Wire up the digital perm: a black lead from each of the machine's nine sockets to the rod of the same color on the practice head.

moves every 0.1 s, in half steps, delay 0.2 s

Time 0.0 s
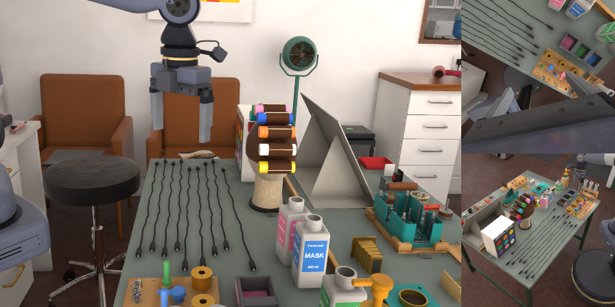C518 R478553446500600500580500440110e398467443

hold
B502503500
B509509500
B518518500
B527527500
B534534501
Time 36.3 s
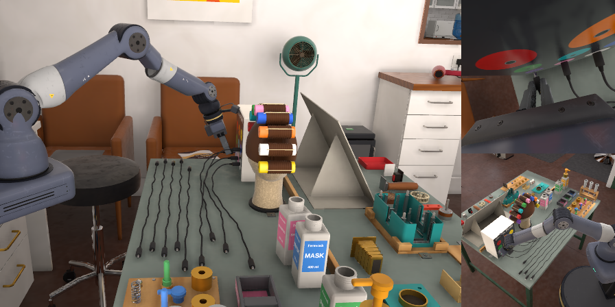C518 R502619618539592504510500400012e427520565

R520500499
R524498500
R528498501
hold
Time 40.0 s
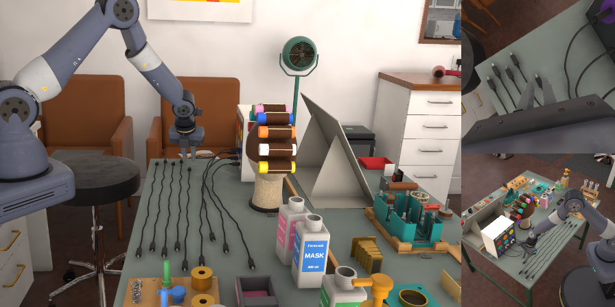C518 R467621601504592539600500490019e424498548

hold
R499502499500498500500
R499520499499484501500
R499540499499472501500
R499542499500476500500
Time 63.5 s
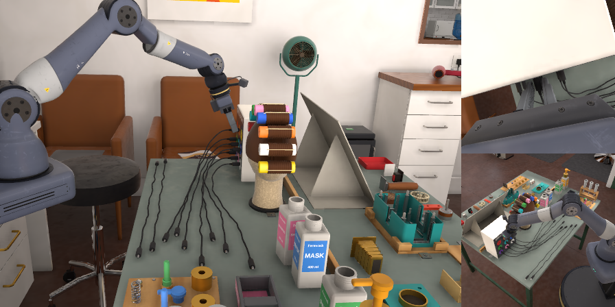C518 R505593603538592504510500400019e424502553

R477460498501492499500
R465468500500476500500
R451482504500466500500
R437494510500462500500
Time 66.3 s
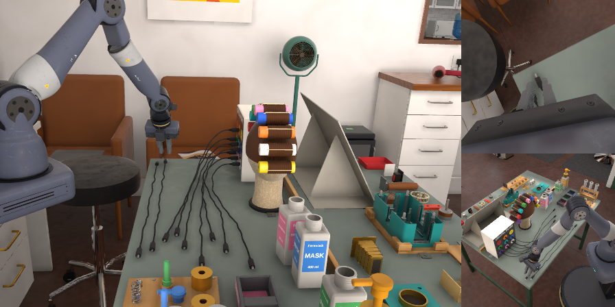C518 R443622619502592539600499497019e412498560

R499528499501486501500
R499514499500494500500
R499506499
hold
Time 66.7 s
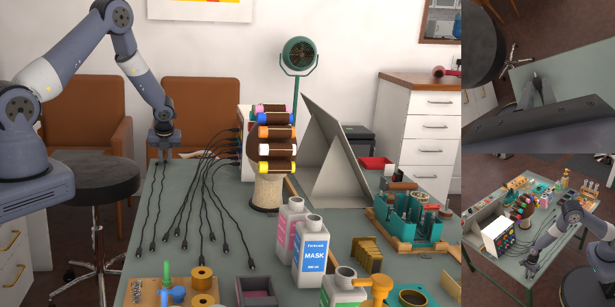C518 R443630619496592539599500510019e416503562

hold
R501498499500500500481
hold
hold
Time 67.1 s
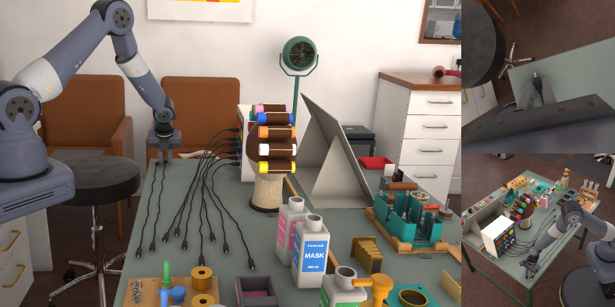C518 R443630619496592539599500510013e416503562

hold
hold
hold
R500482497500516500500
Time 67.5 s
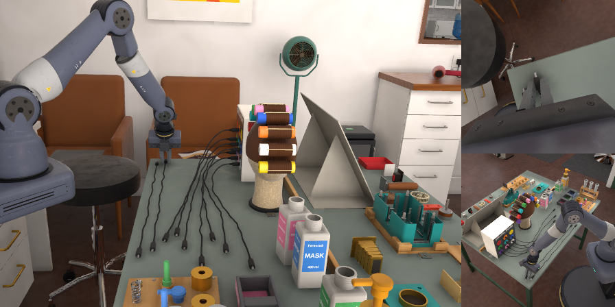C518 R443630619496592539599500510012e416503562

R501466499500532500500
R510454498501538499500
R522450496500538500500
R538450494500538500500
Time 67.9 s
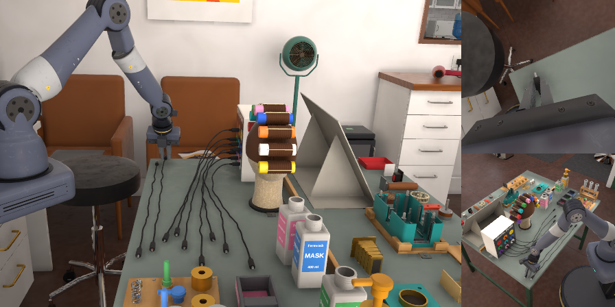C518 R445623618505592539599500488012e413498561

R554450494500538500500
R562454494500538500500
R563456493500538500500
R562456494500538500500
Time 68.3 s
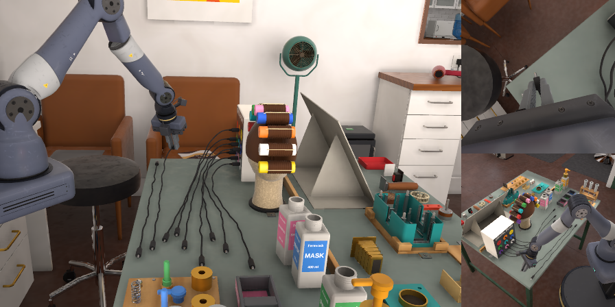C518 R455614618514592536593500464012e411494556

R565456494500540500500
R565456494500540500500
R565458494500538500500
R565456494499538499500
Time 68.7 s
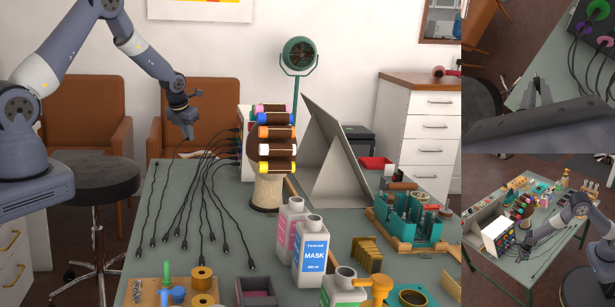C518 R470603617525592530577500436012e412492554

R563458493499540499500
R559462494501540499500
R555470496501538499500
R551478497500538500500
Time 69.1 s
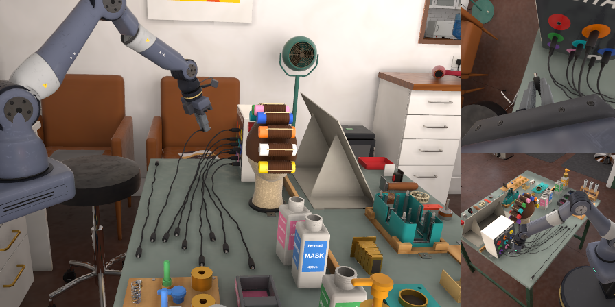C518 R484595616533592521555500417012e414494553

R547486499500538500500
R538496500500538500500
R530502500501534499500
R517502499501522499500
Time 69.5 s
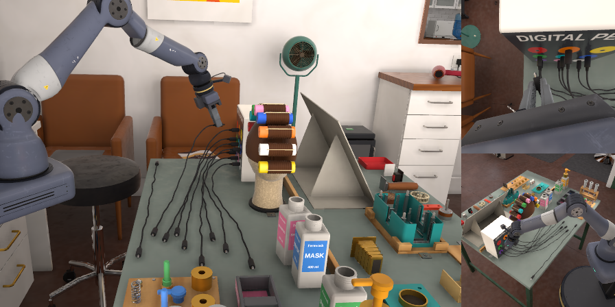C518 R494593616537592511530500405012e418499556

hold
hold
hold
R501498501500502500500
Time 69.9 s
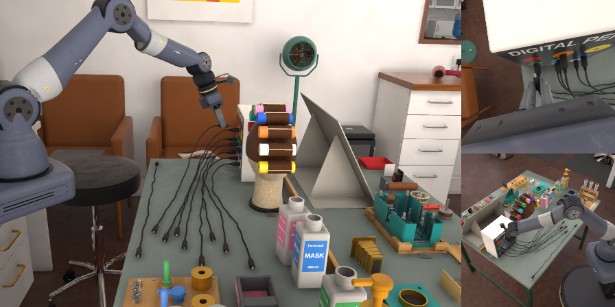C518 R495593616538592509524500403012e419501557

R514498505500514500500
R527500509500526500500
R529500507500520500500
R524498503500508500500
R518496500
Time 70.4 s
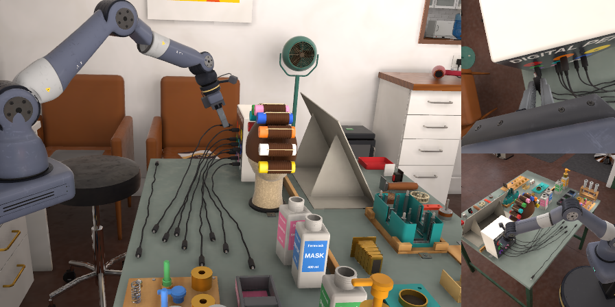C518 R499594618539592504512500401012e421506560

R517498499
R517498502
R520498502
R524498503
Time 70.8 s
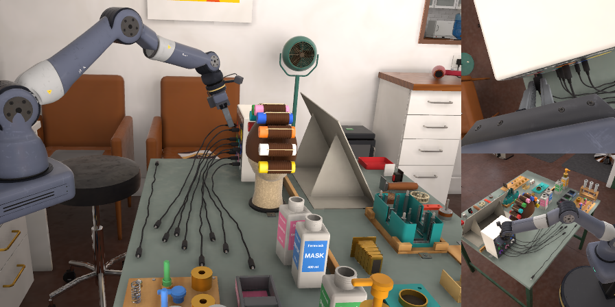C518 R503593618538592503510499401012e423510561

R523498502
R524498503
hold
hold
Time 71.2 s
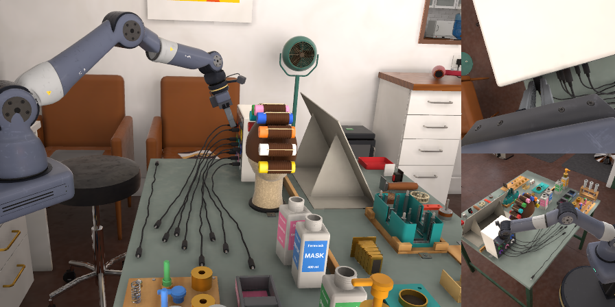C518 R504593618537593502510499401012e425512561

R511498502
R500498500503498494510
R499498499503498494507
R499498499501500499500
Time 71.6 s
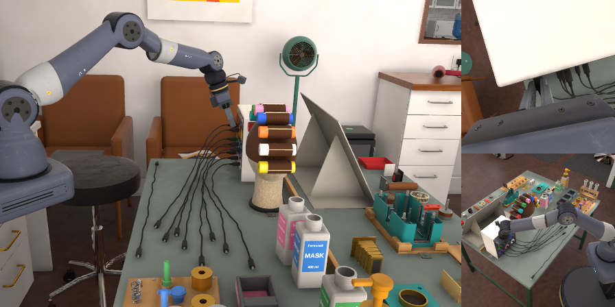C518 R504593618538593503510499401015e424510561

hold
R499494499
R491480498
R484464497501498499500
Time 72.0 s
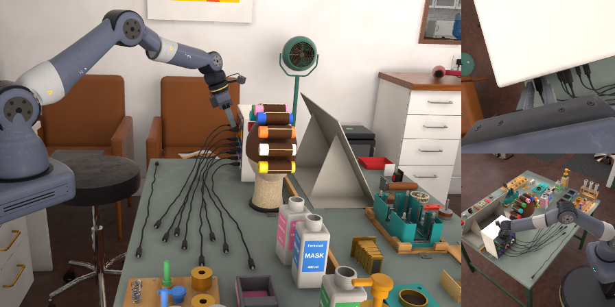C518 R504593618538592504510500401019e424510561

R469464496501484499500
R454474494500470500500
R440488492500464500500
R427498491500464500500
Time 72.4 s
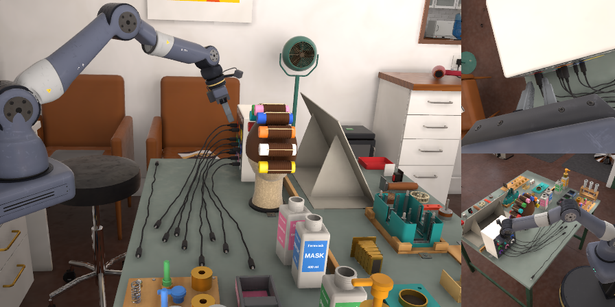C518 R498587618538592508521500402019e419501558

R419510491500462500500
R418518493500462500500
R419528491499464501500
R422534491499464501500
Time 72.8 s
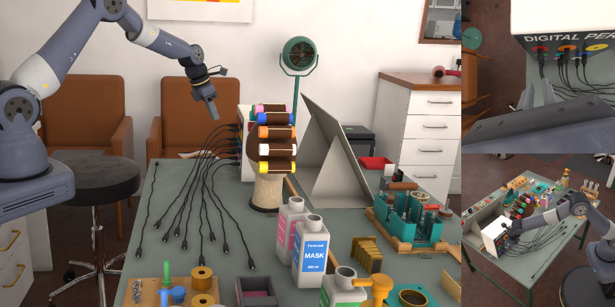C518 R483588616535592517545500411019e411491553

R423538493501464501500
R426542492501464501500
R427544491500462500500
R429544492500462500500
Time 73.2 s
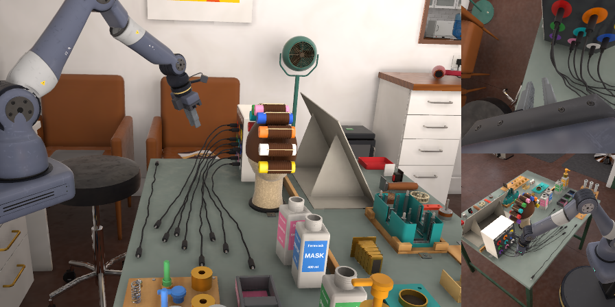C518 R467596615529592526567500426019e406487551

R429542492500464500500
R429542492501464501500
R430542494501464501500
R436542493500464500500
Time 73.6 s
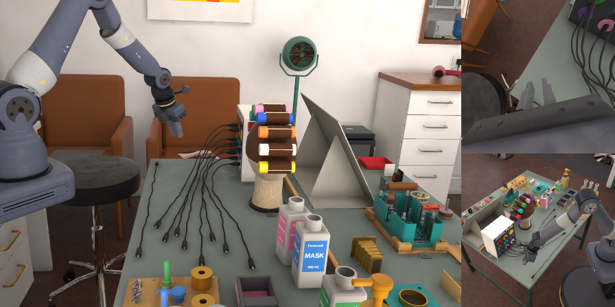C518 R451606613521592533585500447019e404486552

R449542494500462500500
R462540495500462500500
R479536497500462500500
R489534498500464500500
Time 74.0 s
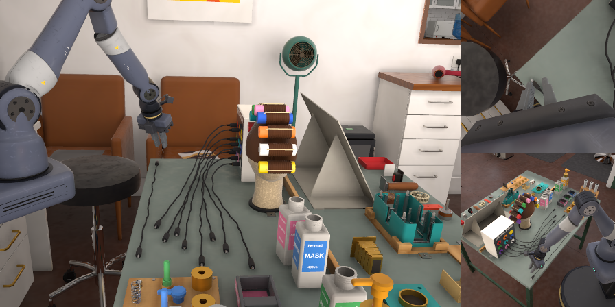C518 R439615612511592538596500472019e405489555

R496520499501478501500
hold
R500498500500498500500
hold
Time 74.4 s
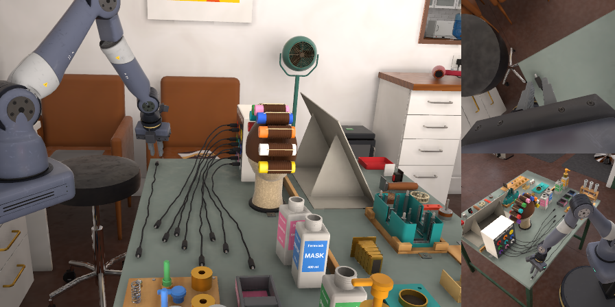C518 R437621612503592539600500492019e409493557

hold
R498520496500484500500
R498540496500470500500
R501542496500474500500
